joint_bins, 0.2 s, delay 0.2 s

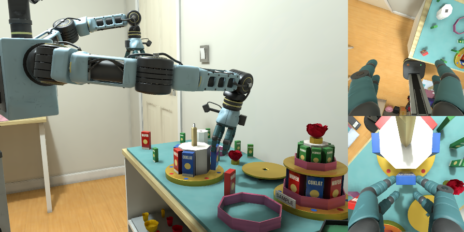R joints 79 56 -84 58 99 -91 -29, 524 -419 118, -12 21 -97, 86 51 0, 35, tips 19 -25 131, 19 26 131, -19 22 130, -19 -22 131. L joints 124 19 -116 55 -56 98 -59, 569 163 371, 0 0 -100, 0 -100 0, 112, tips 19 66 131, 19 -66 131, -19 -66 131, -19 66 131. Torso joints 666. Base. Camera -187 -1073 398, 61 77 -18, 78 -62 -2

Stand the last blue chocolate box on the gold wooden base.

126 129 128 131 128 130 130 43 128 127 128 128 130 128 128 130 128 128 126 128 128 128 128 128 128 128 128 255 128 128 128 128 128 128 128 128 128 128 128 128 128 128 128 128
